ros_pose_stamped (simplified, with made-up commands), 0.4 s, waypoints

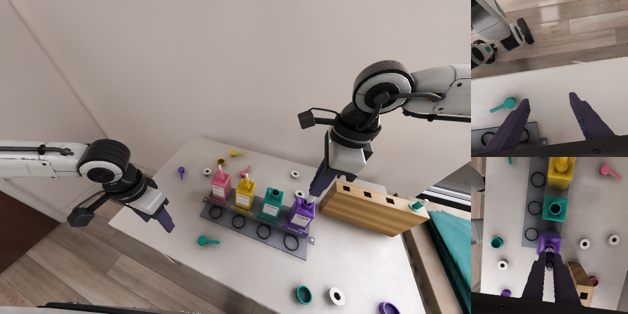R 405 -180 238, 0 0 -100, 96 -28 0, 14. L 321 250 128, 0 0 -100, 28 96 0, 72. Base. Camera 151 8 587, 71 7 -71, 10 -100 0
right_pose: {position: {x: 0.4047, y: -0.1800, z: 0.2379}, orientation: {x: -0.801, y: -0.598, z: 0.001, w: 0.000}}
right_gripper: {position: 0.0138}
left_pose: {position: {x: 0.3206, y: 0.2504, z: 0.1284}, orientation: {x: 0.142, y: 0.990, z: 0.000, w: 0.002}}
left_gripper: {position: 0.0715}
base: {forward: 0.0000, left: 0.0000, turn_left: 0.000}

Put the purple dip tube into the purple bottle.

right_pose: {position: {x: 0.4043, y: -0.1802, z: 0.1849}, orientation: {x: -0.801, y: -0.598, z: -0.001, w: 0.000}}
right_gripper: {position: 0.0099}
left_pose: {position: {x: 0.3205, y: 0.2504, z: 0.1283}, orientation: {x: 0.142, y: 0.990, z: 0.000, w: 0.003}}
base: {forward: -0.0001, left: 0.0000, turn_left: 0.000}
